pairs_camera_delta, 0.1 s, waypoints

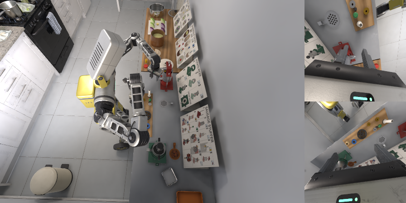R -94 -15 895, -3 47 88, 40 -80 45, 110. L 19 -198 1173, -2 48 88, -84 -48 24, 42. Base. Camera 1161, 3 -48 -88

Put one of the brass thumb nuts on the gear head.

R: position x=+0 y=+0 z=+0 rotation rx=-0.2 ry=-0.4 rz=-0.1 | L: position x=-38 y=+48 z=+14 rotation rx=-0.4 ry=+5.3 rz=+9.6 | base forward=-1 left=+0 turn_left=+0.0
